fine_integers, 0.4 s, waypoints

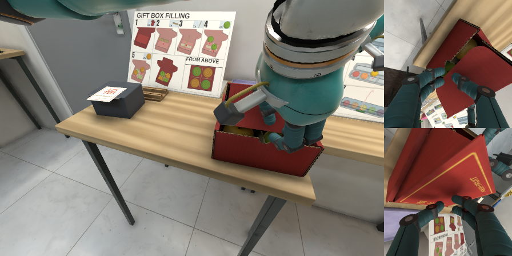R 549 -39 152, -5 65 -76, -69 53 49, 14, tips 0 -16 145, 12 15 147, -12 15 146. L 424 -28 124, 53 -14 -83, 70 62 34, 12, tips 0 16 146, 12 -14 146, -12 -14 146. Base. Head 20 37. Camera 189 29 273, 75 27 -61, 34 -94 0
54934,-3856,15241,-10412,25596,9658,1381,0,-1593,14518,1151,1496,14692,-1152,1501,14646,42449,-2761,12430,11517,22936,1587,1227,0,1550,14593,1151,-1359,14617,-1152,-1414,14641,0,0,0,3495,6505

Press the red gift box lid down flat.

54174,-3770,14589,-10410,25583,9665,1411,0,-1598,14504,1152,1575,14699,-1151,1458,14641,42686,-2987,10125,11241,22478,1997,1412,0,1747,14602,1152,-1347,14621,-1152,-1403,14645,5,8,0,3492,6481
